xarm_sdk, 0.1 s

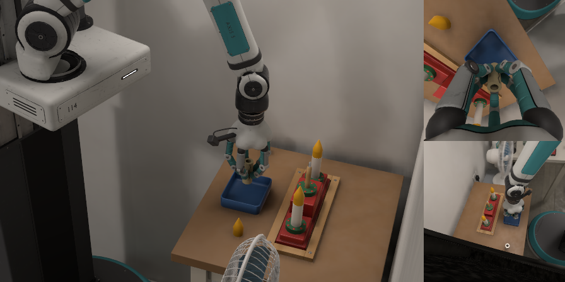R 434 246 83, 0 0 -100, -17 98 0, 18, tips 0 -16 146, 16 -6 146, 10 14 146, -10 14 146, -16 -5 146. Camera 1155 -908 1125, -48 66 -58, 80 59 2
arm.set_servo_cartesian([433.9, 246.4, 83.0, -179.8, 0.0, -170.0])
arm.set_gripper_position(98)
arm.move_thumb(0.0, -16.5, 146.3)
arm.move_index(15.8, -5.6, 145.7)
arm.move_middle(9.7, 13.9, 146.1)
arm.move_ring(-10.5, 14.4, 146.4)
arm.move_little(-15.9, -5.4, 145.6)

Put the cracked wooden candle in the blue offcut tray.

arm.set_servo_cartesian([433.6, 245.8, 78.7, -179.8, 0.0, -170.0])
arm.set_gripper_position(17)
arm.move_thumb(0.0, -8.5, 142.2)
arm.move_index(6.7, -0.9, 140.7)
arm.move_middle(2.7, 4.0, 139.4)
arm.move_ring(-2.8, 3.7, 139.6)
arm.move_little(-6.0, -2.7, 140.2)
